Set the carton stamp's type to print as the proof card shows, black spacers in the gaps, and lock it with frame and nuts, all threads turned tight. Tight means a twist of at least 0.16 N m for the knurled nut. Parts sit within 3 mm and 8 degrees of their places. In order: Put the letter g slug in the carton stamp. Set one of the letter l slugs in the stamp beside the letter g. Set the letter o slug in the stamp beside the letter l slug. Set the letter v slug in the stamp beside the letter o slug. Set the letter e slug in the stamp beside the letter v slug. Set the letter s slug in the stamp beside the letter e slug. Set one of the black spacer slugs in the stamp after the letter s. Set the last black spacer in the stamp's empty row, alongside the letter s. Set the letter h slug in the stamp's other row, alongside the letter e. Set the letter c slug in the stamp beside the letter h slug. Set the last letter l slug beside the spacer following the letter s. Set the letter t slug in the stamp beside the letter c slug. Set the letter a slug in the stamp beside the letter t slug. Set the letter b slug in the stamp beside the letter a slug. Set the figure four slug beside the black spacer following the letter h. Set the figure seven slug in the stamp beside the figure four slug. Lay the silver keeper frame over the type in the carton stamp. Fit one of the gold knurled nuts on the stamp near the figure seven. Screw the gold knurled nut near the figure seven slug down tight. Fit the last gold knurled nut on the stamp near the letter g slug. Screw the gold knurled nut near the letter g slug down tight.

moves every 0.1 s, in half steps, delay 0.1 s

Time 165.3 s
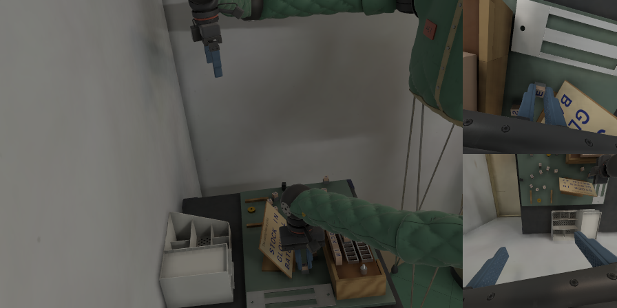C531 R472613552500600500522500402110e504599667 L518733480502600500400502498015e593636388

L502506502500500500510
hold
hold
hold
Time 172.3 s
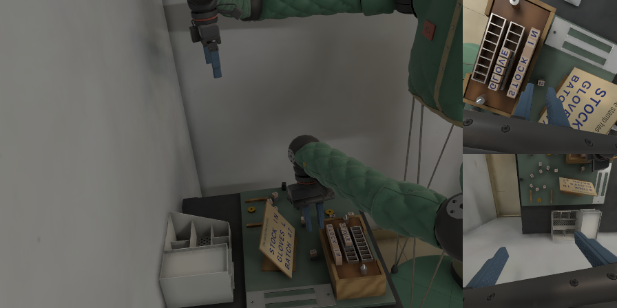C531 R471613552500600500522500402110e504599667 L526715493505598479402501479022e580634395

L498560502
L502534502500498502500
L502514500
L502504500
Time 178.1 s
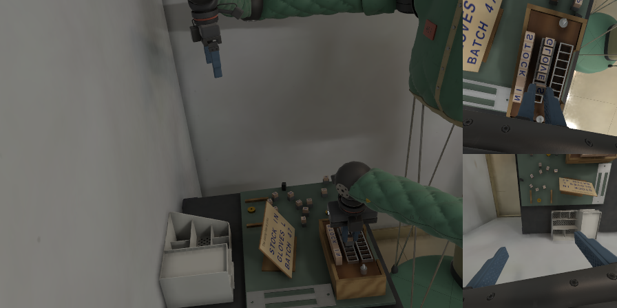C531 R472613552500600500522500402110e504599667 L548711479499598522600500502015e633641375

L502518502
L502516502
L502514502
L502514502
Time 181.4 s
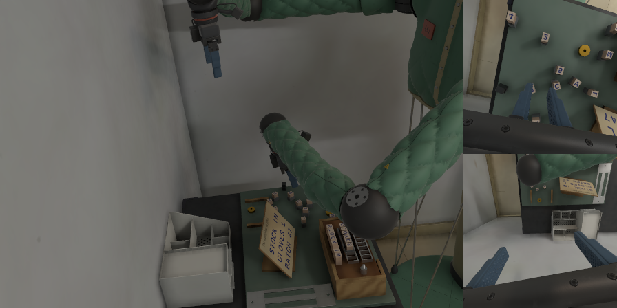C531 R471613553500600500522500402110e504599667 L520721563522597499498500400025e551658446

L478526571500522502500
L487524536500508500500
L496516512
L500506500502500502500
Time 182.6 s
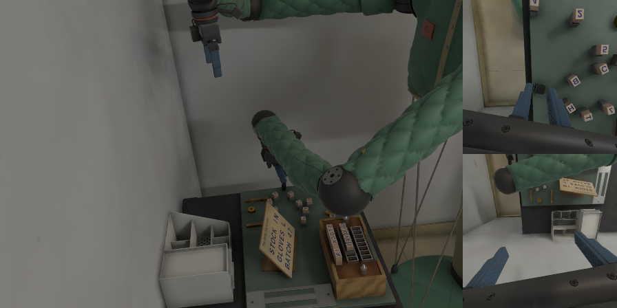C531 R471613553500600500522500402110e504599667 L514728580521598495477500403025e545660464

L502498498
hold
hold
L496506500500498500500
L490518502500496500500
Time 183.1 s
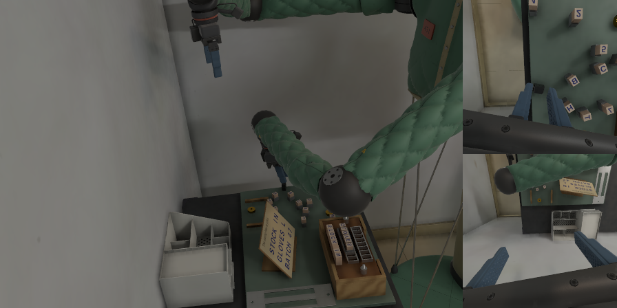C531 R471613553500600500522500402110e504599667 L514728579521598495477500403025e545660464

L492524502500496500500
L498524500500498500485
L502514498
hold
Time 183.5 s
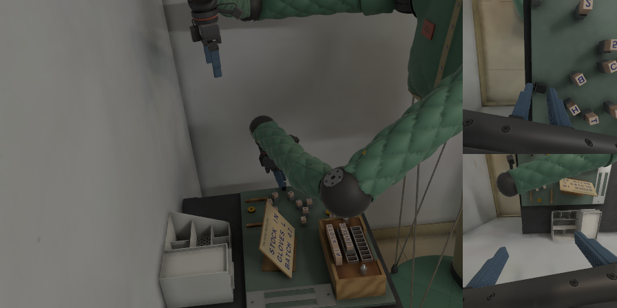C531 R471613553500600500522500402110e504599667 L512733580522598496480500402025e546662466

hold
L502494498
L502482498e492490504
L502464494500498500500e490482496
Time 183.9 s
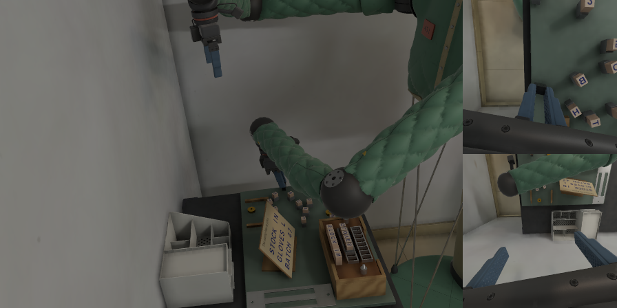C531 R471613553500600500522500402110e504599667 L512734580522598496480500402015e545661465

L511444472500492500500
L524436445500482500500
L532444417500464500500
L537458399500450498500
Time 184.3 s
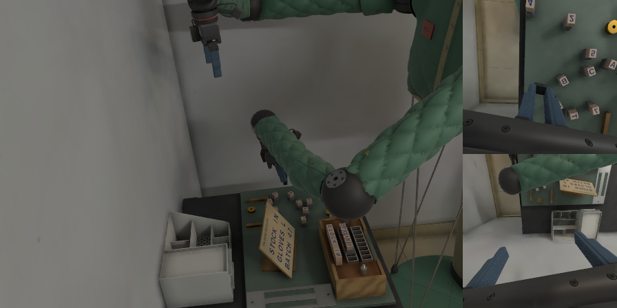C531 R471613553500600500522500402110e504599666 L515722571521598498491500400015e549658451

L541470391500442498500e565506386
L541478391500440500500e571504388
L539480393500440500500e581504390
L541482389500440498500e591502391
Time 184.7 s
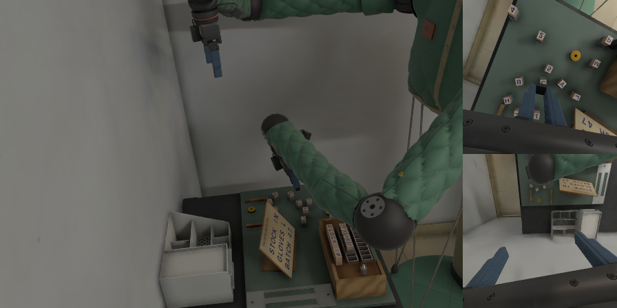C531 R472613552500600500522500402110e504599667 L523716547520598508535500406015e566659424

L539480391500442498500e593494399
L539480391500440500500e597488401
L541478387500440500500
L541480389500440498500
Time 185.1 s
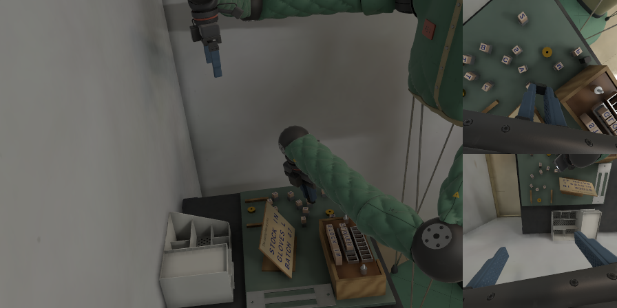C531 R471613553500600500522500402110e504599667 L530712526515598515569500427015e582658407

L539480389500440500500
L537482391498442500500e608462423
L537482389498442500500e608452429
L537484391500444500500e608450439
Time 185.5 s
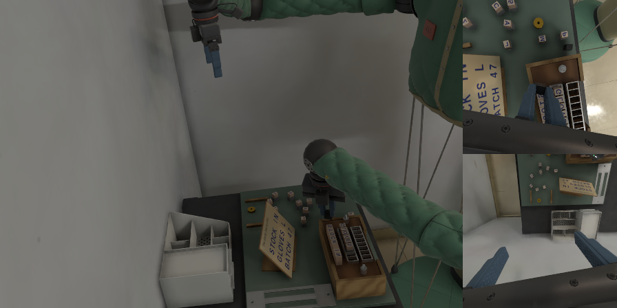C531 R472613552500600500522500402110e504599667 L540708498506598521596500471015e614648383

L537494397500456498500e602450447
L533504409500470500500
L520516439500484500500
L509522474
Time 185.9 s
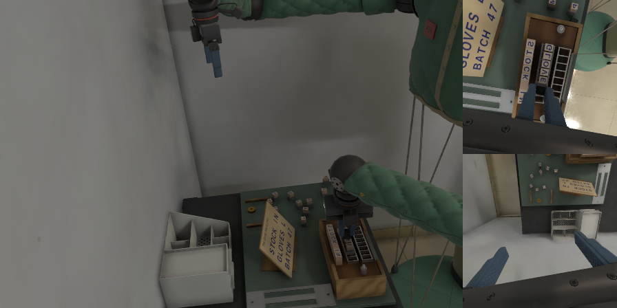C531 R472613552500600500522500402110e504599667 L547707478500598522600500500015e632639374

L502514494
L502504500498500500500
hold
hold
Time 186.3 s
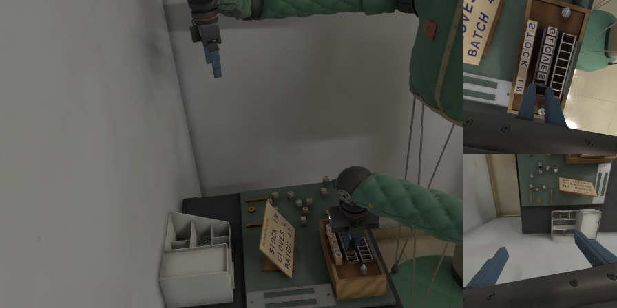C531 R471613552500600500522500402110e504599667 L548711474500598522600500502015e636638373

hold
hold
L500496506
hold
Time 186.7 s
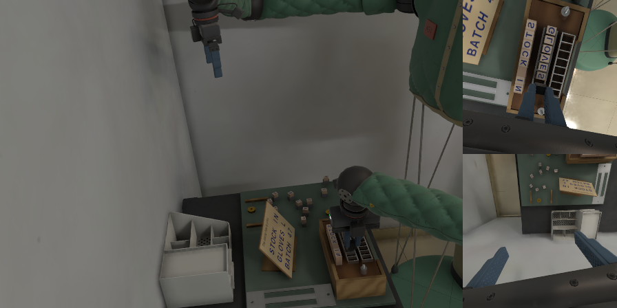C531 R472613552500600500522500402110e504599667 L548711474500598522600500502015e635638373

hold
hold
hold
L502508504
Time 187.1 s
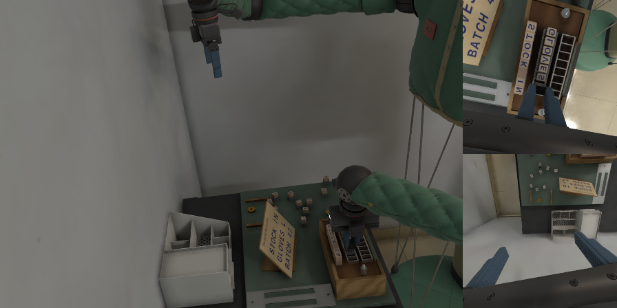C531 R472613552500600500522500402110e504599667 L548710474500598522600500502015e635638373

L500518504
L500520504
L500516504
L502514502
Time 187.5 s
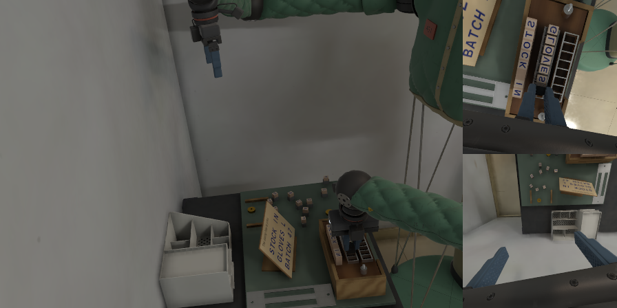C531 R472613552500600500522500402110e504599667 L548715475500598522600500502015e635640374

L502512502
L500512502
L498510502
L500506502
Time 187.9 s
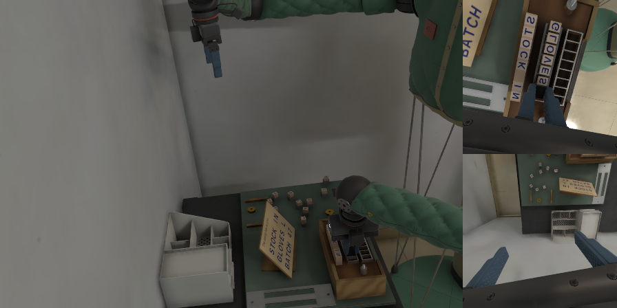C531 R472613552500600500522500402110e504599667 L548718475500598522600499502015e635642375

hold
hold
hold
L500496502500500500510
hold
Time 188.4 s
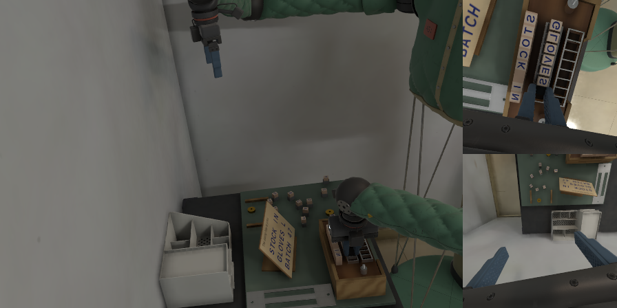C531 R472613552500600500522500402110e504599667 L548719475500598522600499502015e635642375

hold
hold
hold
L502498502
L502490502
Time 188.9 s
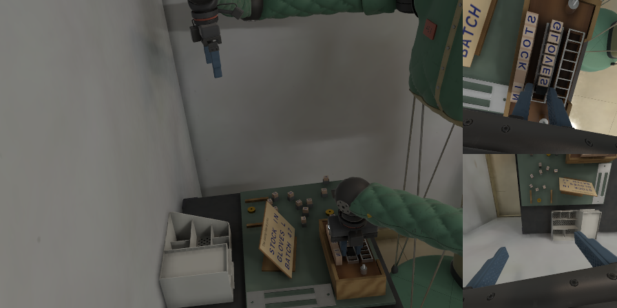C531 R472613552500600500522500402110e504599667 L547719475500598522600499502025e635642375

L502474502
L507458520498502500500
L518446554494508500500e458510511
L527450585492514500500e435526524
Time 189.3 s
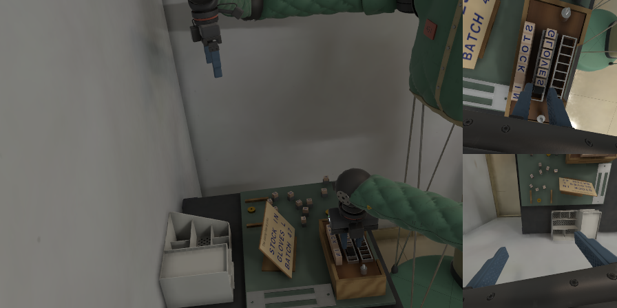C531 R472613552500600500522500402110e504599667 L548713478500598521600499500025e634641375

L533464607488518500500e415544538
L535478617486522502500e402558555
L535486615486522502500e400562567
L535508609488522502500e404564577
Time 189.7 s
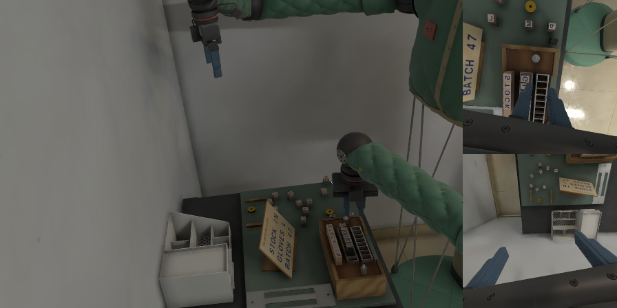C531 R471613552500600500522500402110e504599667 L556706504502599511599500484025e612653386

L533540603488524502500e416570580
L524570577488522502500e444564570
L515590548490518502500e471550551
L511584524494512502500
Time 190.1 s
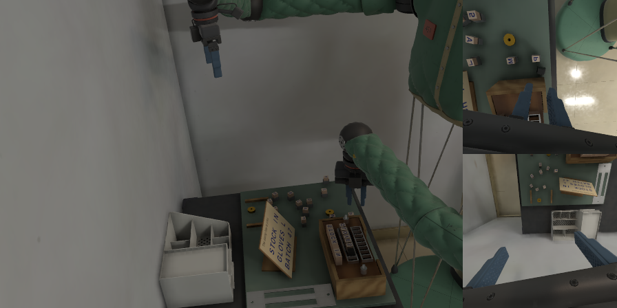C531 R471613552500600500522500402110e504599667 L561720521501600501595500468025e600666401

L506560508
L502530500500502502500
L502510498
hold
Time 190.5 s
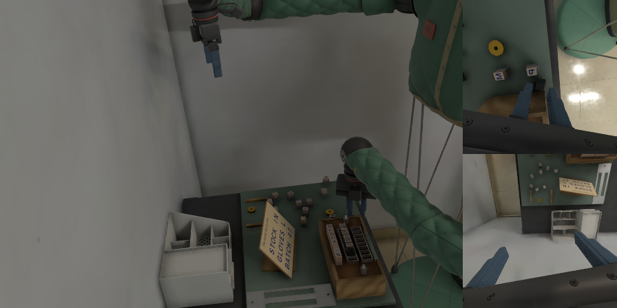C531 R472613552500600500522500402110e504599667 L562728522500600500594500465025e601670403

hold
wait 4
L502500498
hold
L502498500
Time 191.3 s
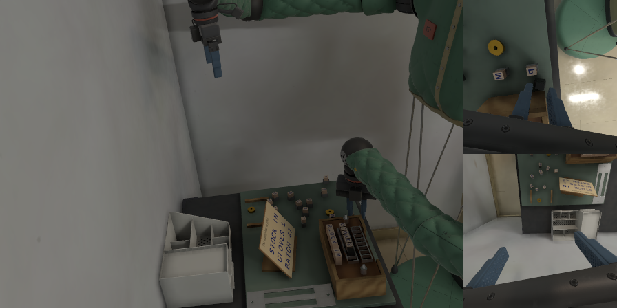C531 R472613552500600500522500402110e504599667 L562729521500600501594500466025e602670402

hold
L502498502498498500500
L502508502498494500500
L502518502500490500500
L502520500
